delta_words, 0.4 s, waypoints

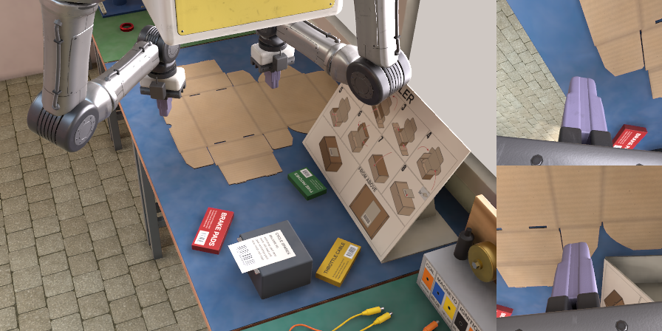R 57 920 1375, 0 100 0, 89 0 46, 0. L -199 919 1261, 0 100 0, 98 0 -20, 0. Base. Camera 1916, 0 66 75, 100 0 0

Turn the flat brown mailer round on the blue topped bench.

R right 16 down 70 away 50 cw 5 open 1 L right 36 down 69 away 13 ccw 2 B500500500
